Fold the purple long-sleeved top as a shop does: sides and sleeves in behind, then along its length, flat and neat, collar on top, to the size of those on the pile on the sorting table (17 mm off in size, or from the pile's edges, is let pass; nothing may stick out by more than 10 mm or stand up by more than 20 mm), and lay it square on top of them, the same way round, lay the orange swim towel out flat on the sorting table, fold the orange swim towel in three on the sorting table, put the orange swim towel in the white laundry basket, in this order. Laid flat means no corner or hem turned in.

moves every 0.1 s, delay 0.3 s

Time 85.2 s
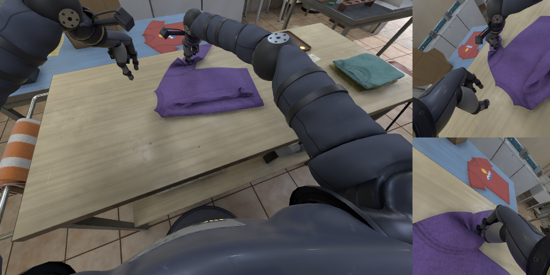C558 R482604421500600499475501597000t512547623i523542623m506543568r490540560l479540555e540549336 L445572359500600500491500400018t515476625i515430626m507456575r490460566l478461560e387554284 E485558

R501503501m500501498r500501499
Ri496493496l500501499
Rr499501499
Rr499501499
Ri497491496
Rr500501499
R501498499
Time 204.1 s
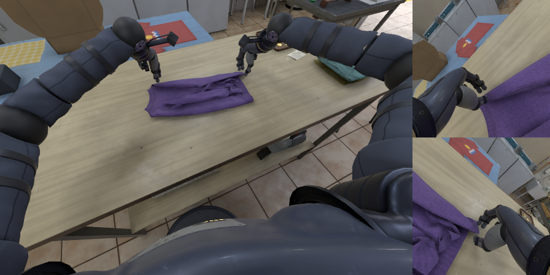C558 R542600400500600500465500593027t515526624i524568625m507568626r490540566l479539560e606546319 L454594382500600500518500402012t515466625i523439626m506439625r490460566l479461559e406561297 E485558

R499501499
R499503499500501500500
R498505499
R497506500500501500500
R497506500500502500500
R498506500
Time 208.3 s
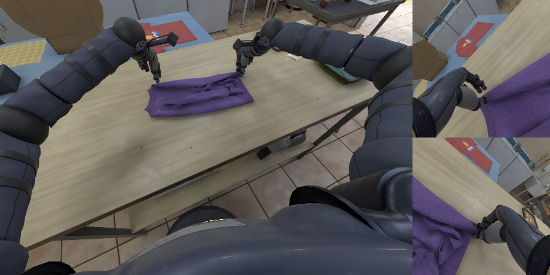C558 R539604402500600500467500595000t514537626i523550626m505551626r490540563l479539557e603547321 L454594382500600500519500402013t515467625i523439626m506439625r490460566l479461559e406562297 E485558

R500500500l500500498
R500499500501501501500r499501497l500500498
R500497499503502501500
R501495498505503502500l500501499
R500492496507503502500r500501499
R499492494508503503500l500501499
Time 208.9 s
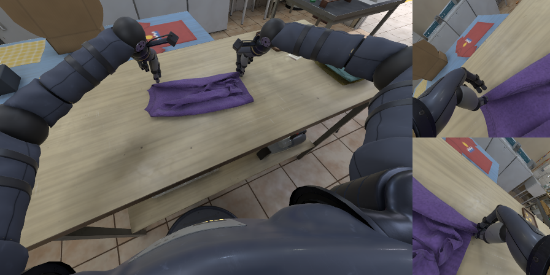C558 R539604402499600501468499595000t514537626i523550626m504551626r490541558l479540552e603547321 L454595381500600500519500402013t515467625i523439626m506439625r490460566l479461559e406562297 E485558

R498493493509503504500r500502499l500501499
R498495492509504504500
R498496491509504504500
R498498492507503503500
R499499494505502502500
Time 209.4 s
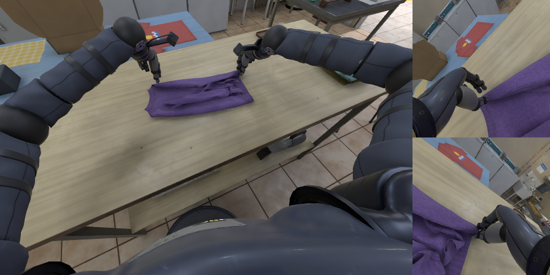C558 R539600400495599515474484595000t514537626i523550626m504551626r490542556l478541551e608548317 L454594382500600500519500402013t515467625i523439626m506439625r490460566l479461559e406562297 E485558

R499499497
hold
hold
R499500499501500500500 L500502500
R498500497502501501500 L500504500
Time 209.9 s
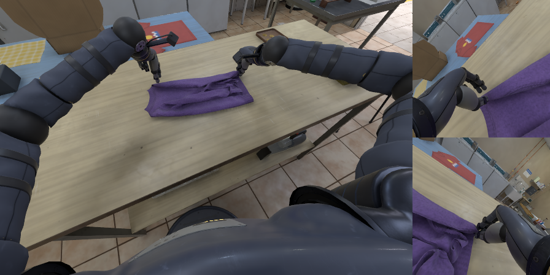C558 R538599397492597525479474594000t514537626i523550626m504551626r490543556l478541551e612550314 L454594382500600500519500402013t515467625i523439626m506439625r490460566l479461559e406562297 E485558

R498500496503501501500 L500506500
R498500496504501502500 L500507499
R498500495504501502500 L500508499
R498500495504501502500 L499508500
R497500495504502502500 L500508500
R497502495504502502500 L500508500
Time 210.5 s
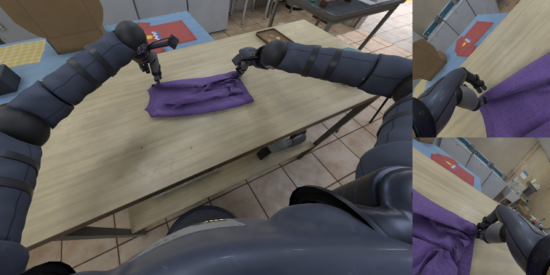C558 R537599396490595529481470593000t514537626i523550626m504551626r490543556l478541551e613551313 L454597381500600500519500402013t515467625i523439626m506439625r490460566l479461559e406563297 E485558

R498505496 L500508500
R498507496501500500500 L500508500
R498508497 L500507500
R498508498 L500505500
R499504499
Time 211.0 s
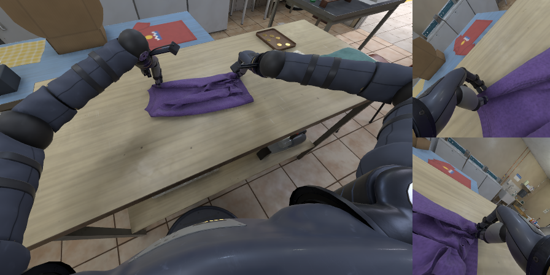C558 R536600394488593535484463592000t514537626i523550626m504551626r490543556l478541551e614553312 L454601382500600500519500402013t515467625i523439626m506439625r490460566l479461559e406565296 E485558

hold
hold
R500501500
Li501500499
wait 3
R500502500
hold
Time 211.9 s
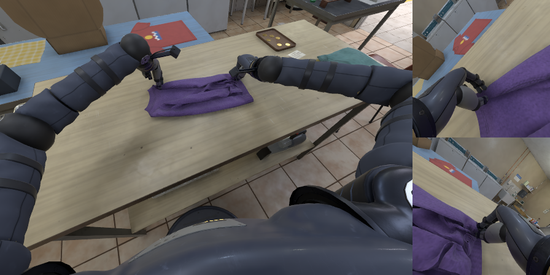C558 R535603393488593535484463591000t514537626i523550626m504551626r490543556l478541551e614554312 L454603382500600500519500402013t515467625i524440625m506439625r490460566l479461559e406566296 E485558

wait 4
R500503500
hold
hold
hold
L500501500
L500502500
L499503500
hold
L497502499i499500501
L494502498
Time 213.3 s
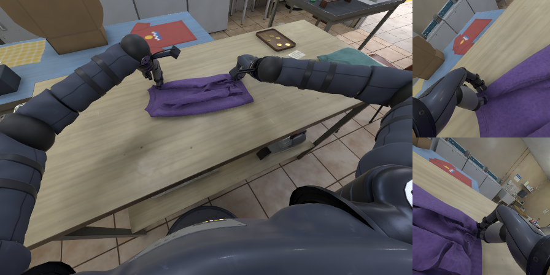C558 R535603393488593536484463591000t514537626i523550626m504551626r490543556l478541551e614555312 L454603382500600500519500402013t515467625i524439625m506439625r490460566l479461559e406567296 E485558

L493502497
L493502497
L493502497
L493502497
L493502497
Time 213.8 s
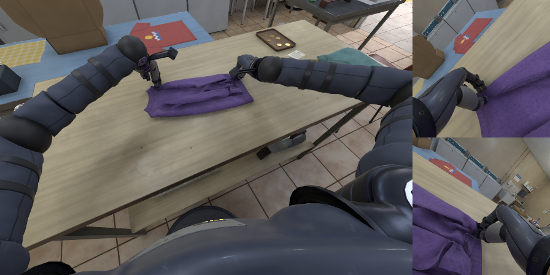C558 R535603393488593536484463591000t514538626i523550626m504551626r490543556l478541551e613555312 L452604381500600500519500402012t515467625i523439626m506440625r490460566l479461559e405567295 E485558

L493502498
R499503500 L493502498
L494503498
Lt499500499i501501499
hold
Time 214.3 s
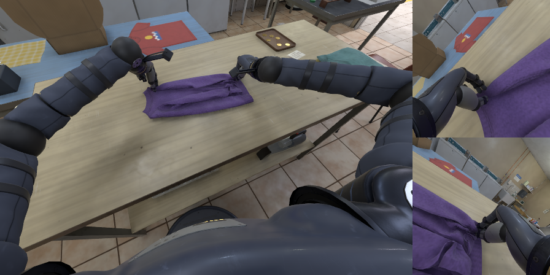C558 R535603393488593535484463591000t514539626i523550626m504550626r490543556l478541551e613555312 L449604379500600500519500402012t515467625i523439626m506440625r490460566l479461559e402567294 E485558

hold
L499502500
Lt500499500i499500500m500501500
Lt501494499i499502500m500503499r500499498l500500499
L499502500t501489497i499505499m500505498r500500497l500500497
L498502500t501489497m500505498r500500497l501500497
L497502500t500495499r500500497
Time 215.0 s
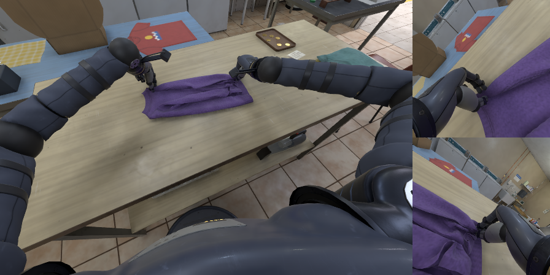C558 R535603393488593536484463591000t514539626i523550626m504550626r490543556l478541551e613555312 L448604379500600500519500402011t515467624i524440625m506440625r490460566l479461559e401568293 E485558

L496502499t500499500i500501500m500501500r500500497l501499497
L496502499t500501501r500500497
Lt500502501m500500501
Lt499502501r499499499l500499499
Ll500500501
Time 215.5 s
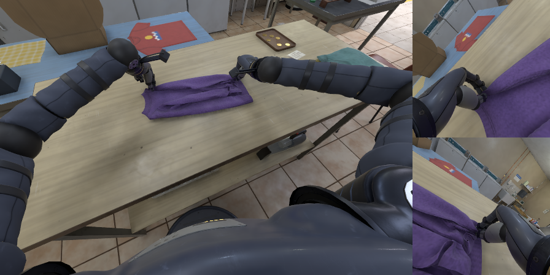C558 R535603393488593536484463591000t514539626i523550626m504550626r490543556l478541551e613555312 L447604378500600500519500402002t516460623i524443625m506443624r490460561l479460555e400568292 E485558

Lt500501500r500499501
R500500500t502522492i498490496m501492495 Lt500501500r500500502l500501502
Rt502512495i500500499m501499497r500498502l500500502 Li500500501r500500503l500501502
R500500500t501497498i500509500m502510499r500498507l500499503 Lt500501501l500500502
R500499499t500491498i500514500m501514499l501498507 Lr500500502
R501498499t500488499i500515500m501514501r500499504l501499504 Li500499500l500500501
Rt500491500i500509499m500508501r500500502 Li500500499m500500501r500500501
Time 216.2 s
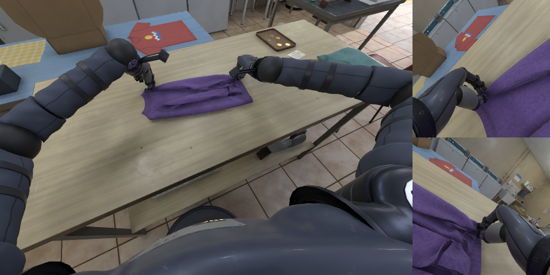C558 R535603393488593535484463592000t515539626i524551626m506551625r490542557l478541552e614555312 L446604378500600500519500402004t515463624i524443625m506444624r490459562l479461556e400568292 E485558

Rt500496500i500503499m500502500r500500502l500500502 Ll501500501
Ri500499499r500500502 Lr500500501
Ri500499500m500499500r500500502 Li500500501
Rt499499501r500500502l500500501
hold
Rt500502500m500499500
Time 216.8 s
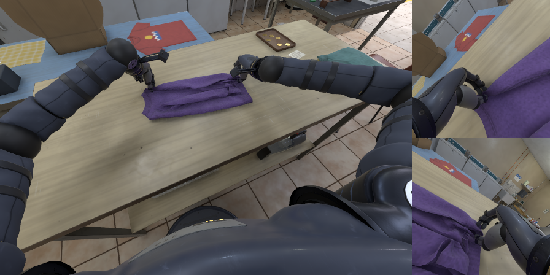C558 R535602392488593535484463592021t515529624i524565625m506565625r490540564l478539558e614554312 L446604378500600500519500402005t515464624i524443625m506444625r490459564l479460558e400568292 E485558

Rt500499500m499500500 Lt500499500
Rt500499500m500501500
R500499500t500499500 Li500501500m500500501
R502499499
R505498498 Lm500501500
R506496497m500499500
R507495497500499501500
R507494498
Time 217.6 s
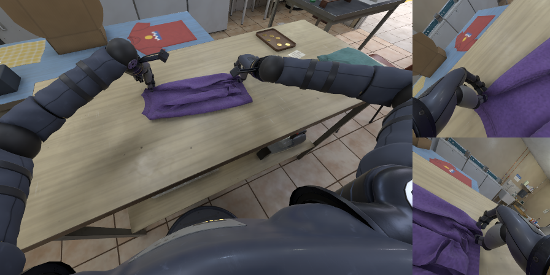C558 R536602392488593535484463592021t515529624i524565625m506565625r490541566l478539559e614554311 L446604378500600500519500402004t515463625i524444626m506445625r490459565l479460558e400568292 E485558

R507494498499499499500
R506493499497498498500
R506493500495497497500
R505492500494497497500
R504492500495497497500
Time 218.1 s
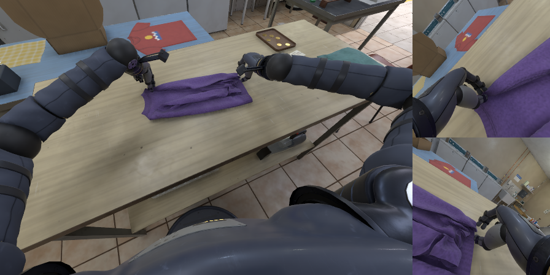C558 R539600391488593535483463591020t515529624i524565625m506564625r490541566l478539559e617553308 L446604378500600500519500402004t515463625i524444626m506445625r490459565l479460558e400568292 E485558

R502494500496497498500
R501496500497498498500
hold
hold
hold
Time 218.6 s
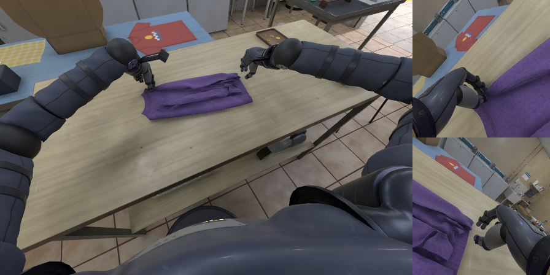C558 R542596390490596527477472593020t515529624i524565625m506564625r490541566l478539559e618550307 L446604378500600500519500402004t515463625i524444626m506445625r490459565l479460558e400568292 E485558

R499494502497500499500t500496500i500504500m500504500 L499496500
R498487504494500498500 L499488499t500504500i500496500m500495501r500500501l500500501
R495480506491500497500m500504500 L500480498t500509500i500490500m500489501
R492479506489501496500 L501475496500499500500t500511500i500488500m500487500
R490481505491501497500 L503474490
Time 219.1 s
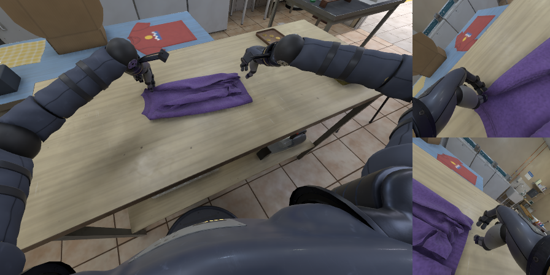C558 R542595390492597524475474593021t515529624i524565625m506565625r490541566l478539559e617549308 L446604378500600500519500402004t515463625i524444626m506445625r490459565l479460558e400567292 E485558

R489487504493500498500e484487514 L504476483
R487491504496500498500e486491512 L505479478500499500500t500502500i500498500
R484492503497501498500e485492512 L506483475
R481494501 L506488475
R478494501498501500500 L506492476499499500500
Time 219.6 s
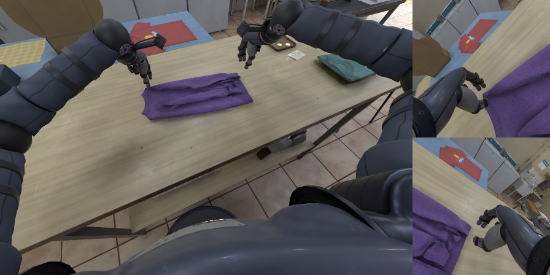C558 R538586393497600507475492597029t515525624i524569625m506569625r490541566l478539559e610543315 L447592374500600500520500402027t515474625i524432626m507432625r490459566l479460559e398563292 E485558

R476495501498501499500 L506494475
R473496500498501499500 L507496473e492497494
R470497499498501499500 L507497472500499500500
R470498499498501500500 L506497472
R475499499499501500500 L505498477
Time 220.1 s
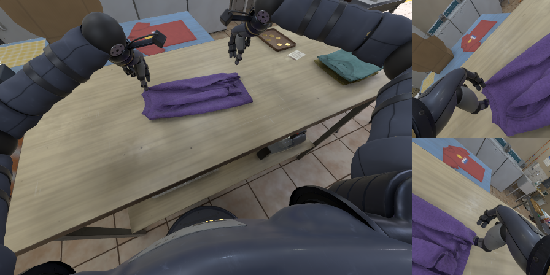C558 R528582394499600503476497597029t515525624i524569625m506569625r490541566l478539559e601540322 L450585361500600500521500402029t515475625i524431626m507431625r490459566l479460559e394561289 E485558

R482500499499501499500 L503499484
R491500499 L502500492
hold
hold
hold
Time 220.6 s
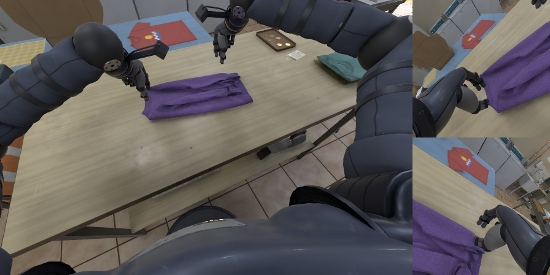C558 R515581393500600500478500598029t515525624i524569625m506569625r490541566l478539559e590538328 L453584348500600501522501403029t515475625i524431626m507431625r490459566l479460559e391561286 E485558

E498499
E484494
L500500499 E458486
E425475
E393464
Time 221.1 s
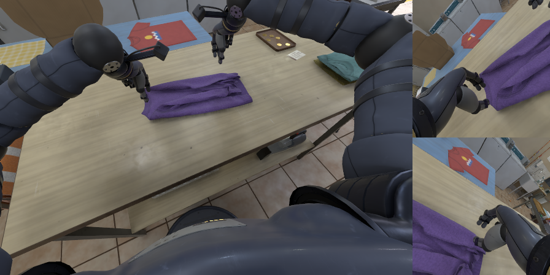C558 R514581393500600500478500598029t515525624i524569625m506569625r490541566l478539559e589538329 L453584347500600500522500403029t515475625i524431626m507431625r490459566l479460559e391561286 E485558

E368456
E353451
E350450
E359453
E379460
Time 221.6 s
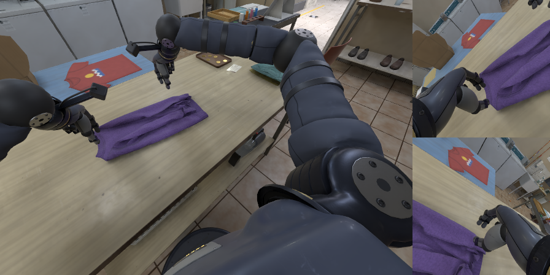C550 R451583383500600500442500581029t515525624i524569625m506569625r490541566l478539559e546540354 L413586317500600500559500419029t515475625i524431626m507431625r490459566l479460559e380563237 E462550

E410470
E446482
hold
hold
hold
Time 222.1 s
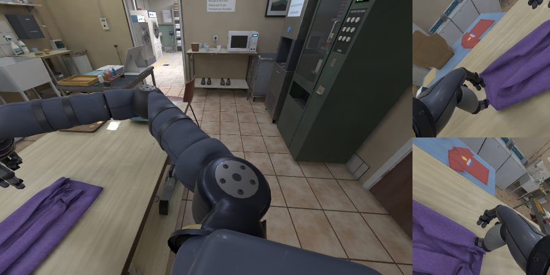C537 R365588311500600500403500524029t515525624i524569625m506569625r490541566l478539559e457545350 L380591237500600500597500477029t515475625i524431626m507431625r490459566l479460559e407568154 E421537

hold
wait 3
B500500503
B500500509
B500500516
B500500522
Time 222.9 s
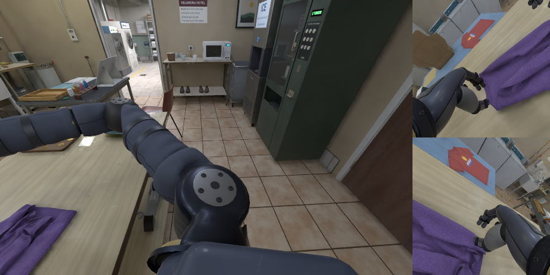C535 R359588298500600500401500515029t515525624i524569625m506569625r490541566l478539559e446545346 L380591225500600500599500486029t515475625i524431626m507431625r490459566l479460559e414568145 E416535

R500500498 B500500528
L500500499 B500500534
B500500540
R499499499 L500500499 B500500546
L500500499 B500500551
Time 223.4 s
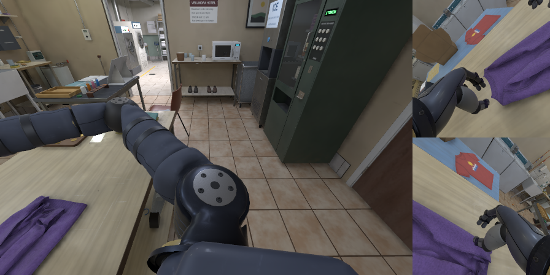C535 R359588298500600500401500515029t515525624i524569625m506569625r490541566l478539559e446545346 L380591225500600500599500486029t515475625i524431626m507431625r490459566l479460559e414568145 E416535

L500500499500499500500 B500500556
B500500561
B500500566
R500500499 B500500570
L500500499 B500500573
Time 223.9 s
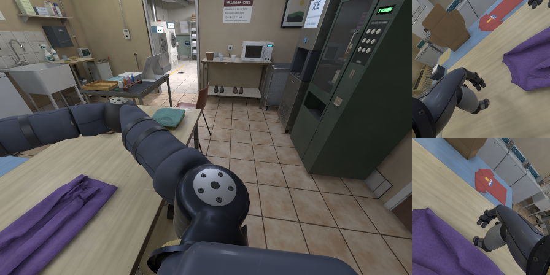C535 R358588298501600500401501515029t515525624i524569625m506569625r490541566l478539559e446545345 L380591225500600500599500486029t515475625i524431626m507431625r490459566l479460559e414568145 E416535

R501500499500499500500 B500500576
B500500579
L501499499 B500500582
R500499499 B500500584
B500500586
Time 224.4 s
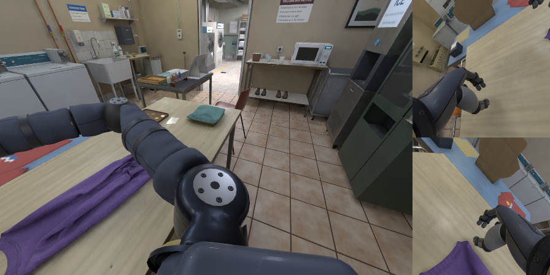C535 R358588297501600500401501514029t515525624i524569625m506569625r490541566l478539559e446545345 L380592225500600500599500487029t515475625i524431626m507431625r490459566l479460559e414568145 E416535

B500500587
B500500587
B500500587
B500500587
B500500586
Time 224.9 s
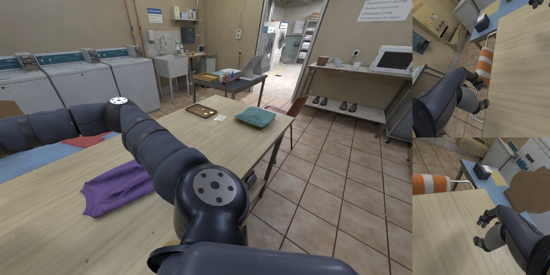C535 R358588297501600500401501514029t515525624i524569625m506569625r490541566l478539559e446545345 L380591225500600500599500487029t515475625i524431626m507431625r490459566l479460559e415568145 E416535

B500500585
B500500583
B500500580
B500500577
B500500575
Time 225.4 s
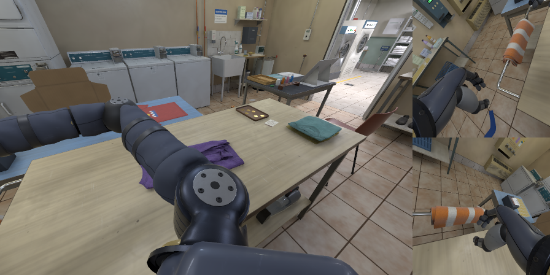C535 R358588297501600500401501514029t515525624i524569625m506569625r490541566l478539559e446545345 L380591225500600500599500487029t515475625i524431626m507431625r490459566l479460559e415568145 E416535

B500500571
B500500567
R501500501 L500500501 B500500562
B500500558
B500500553
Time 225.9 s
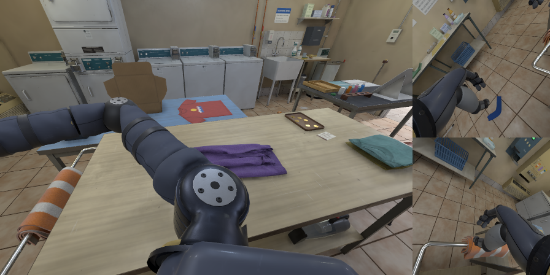C535 R358588297501600500401501514029t515525624i524569625m506569625r490541566l478539559e446545345 L380591225500600500599500487029t515475625i524431626m507431625r490459566l479460559e414568145 E416535

B500500548
B500500542
R500500501 B500500536
L501500501 B500500530
B500500523
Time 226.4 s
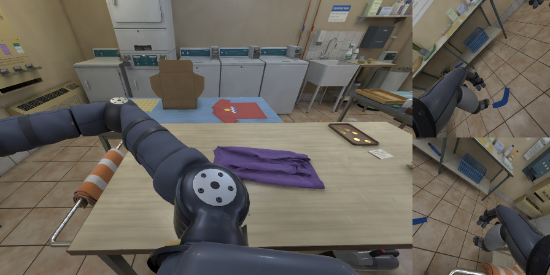C535 R359588298501600500401501514029t515525624i524569625m506569625r490541566l478539559e444545344 L380591225500600500599500487029t515475625i524431626m507431625r490459566l479460559e416568143 E416535

R501500501 B500500517
R501500501500501500500 L500500501 B500500511
hold
L500499501 B495500501
B486500500
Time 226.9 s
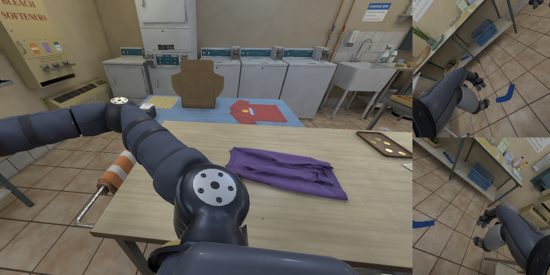C535 R359588298501600500401501514029t515525624i524569625m506569625r490541566l478539559e446545346 L380592225500600500599500487029t515475625i524431626m507431625r490459566l479460559e414569145 E416535

L502499500500501500500 B474500500
R504497500 B464500499
B454500499
B446500500
L501499500 B440500500
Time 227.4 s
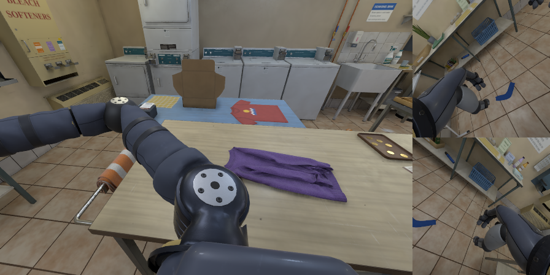C535 R359589298501600500401501515029t515525624i524569625m506569625r490541566l478539559e447545345 L380592225500600500599500486029t515475625i524431626m507431625r490459566l479460559e415568145 E416535

B435500500
B432500500
B431500500
B433500500
B436500500
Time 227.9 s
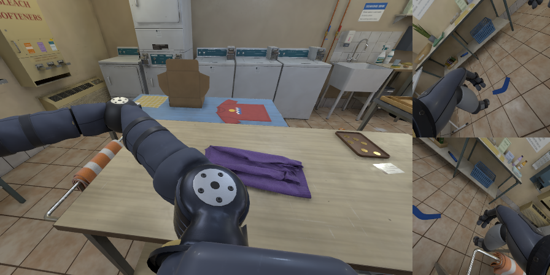C535 R359589298501600500401501515029t515525624i524569625m506569625r490541566l478539559e446545346 L380592225500600500599500486029t515475625i524431626m507431625r490459566l479460559e415568145 E416535

B441500500
B448500500
B457500500
B466500500
B476500500
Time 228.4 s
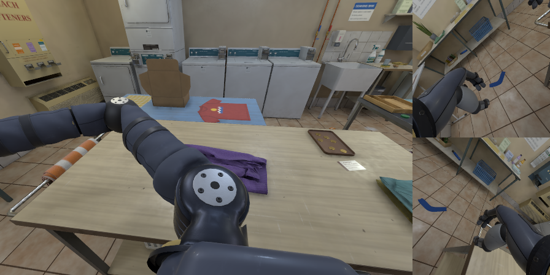C535 R359588298500600500401500515029t515525624i524569625m506569625r490541566l478539559e445546346 L380591225500600500599500486029t515475625i524431626m507431625r490459566l479460559e414569145 E416535

B488500500
B497500497
B501500491
B501500482
B500500472
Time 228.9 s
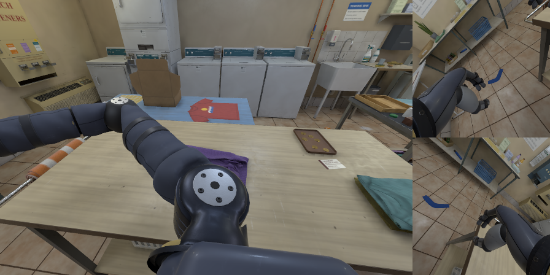C535 R358588298500600500401500515029t515525624i524569625m506569625r490541566l478539559e445546346 L379591225500600500599500486029t515475625i524431626m507431625r490459566l479460559e413569145 E416535

L502499502 B500500463
R502499502 B500500455
B500500448
B500500441
B500500434
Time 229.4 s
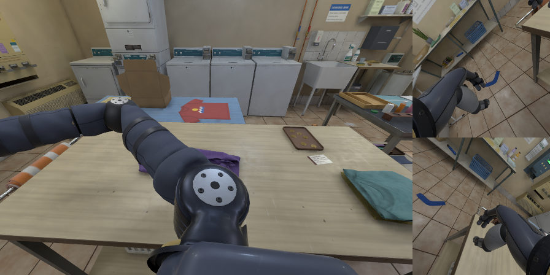C535 R359588298501600500401501515029t515525624i524569625m506569625r490541566l478539559e448545347 L380591225500600500599500486029t515475625i524431626m507431625r490459566l479460559e413568147 E416535

L501499501 B500500429
R501500501 B500500424
B500500421
B500500418
B500500417
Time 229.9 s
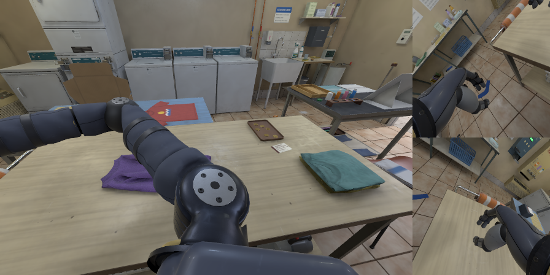C535 R359588298501600500401501515029t515525624i524569625m506569625r490541566l478539559e446545346 L380591226500600500599500486029t515475625i524431626m507431625r490459566l479460559e414569146 E416535

B500500416
B500500417
B500500418
B500500421
B500500424
